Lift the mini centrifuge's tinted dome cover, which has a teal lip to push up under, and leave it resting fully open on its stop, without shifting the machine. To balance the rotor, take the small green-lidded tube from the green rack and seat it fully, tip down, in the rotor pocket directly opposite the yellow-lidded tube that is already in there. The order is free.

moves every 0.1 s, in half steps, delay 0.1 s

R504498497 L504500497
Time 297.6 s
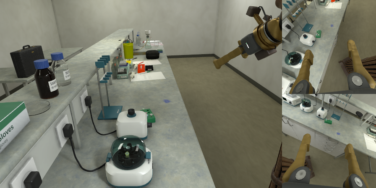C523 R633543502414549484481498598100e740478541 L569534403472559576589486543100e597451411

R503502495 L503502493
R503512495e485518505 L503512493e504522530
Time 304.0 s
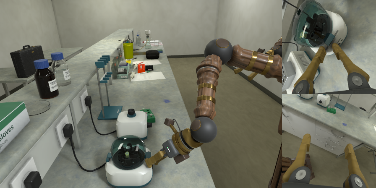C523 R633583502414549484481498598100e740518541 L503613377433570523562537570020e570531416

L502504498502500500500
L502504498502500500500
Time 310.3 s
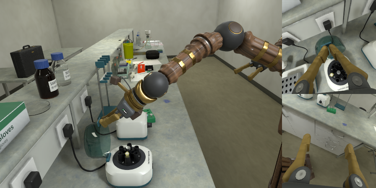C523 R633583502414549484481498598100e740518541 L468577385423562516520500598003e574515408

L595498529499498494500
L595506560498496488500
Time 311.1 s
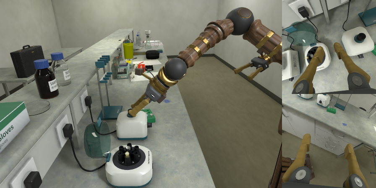C523 R633583502414549484481498598100e740518541 L491581414434574509513499599030e593508433

L537524631497494482500
L531522633499494484500
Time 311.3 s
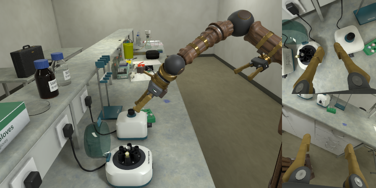C523 R633583502414549484481498598100e740518541 L494583425438578507511500599030e598511440

L525522634499494486500
L519522635500494488500
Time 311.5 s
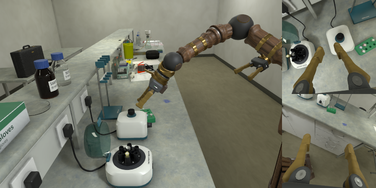C523 R633583502414549484481498598100e740518541 L495584434440580506510500599030e599513443

L513522636500496492500
L507522635501498494500
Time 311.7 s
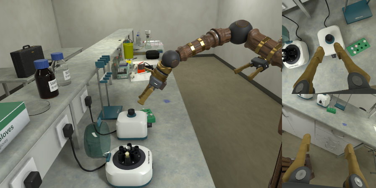C523 R633583502414549484481498598100e740518541 L496586445443582504508500600030e602518449

L505522633501498496500
L502526632501498496500
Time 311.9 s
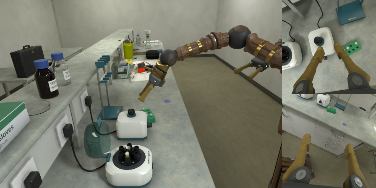C523 R633583502414549484481498598100e740518541 L497588457445583504508500600030e604524453

L502530628501498496500
L503542611
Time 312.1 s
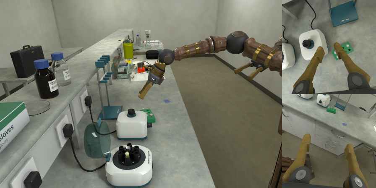C523 R633583502414549484481498598100e740518541 L496591468446584503507500600030e604530455

L502552589
L506566562502500500500
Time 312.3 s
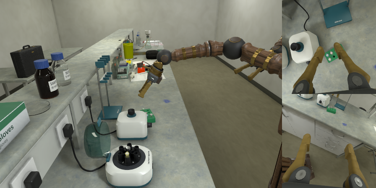C523 R633583502414549484481498598100e740518541 L496595479447585503506501600030e601538456

L505572538502500500500
L505572517
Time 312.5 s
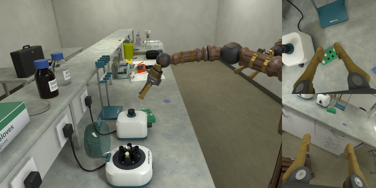C523 R633583502414549484481498598100e740518541 L496602484447585503506501600030e599544456

L505560503
L507538495
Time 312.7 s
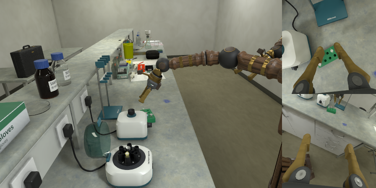C523 R633583502414549484481498598100e740518541 L496608485447585503506501600030e598547456

hold
hold
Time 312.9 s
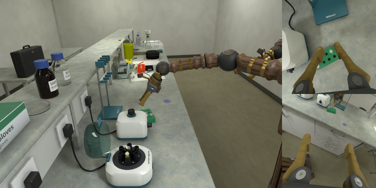C523 R633583502414549484481498598100e740518541 L496610485447585503506501600030e598548456

hold
L507496493
hold
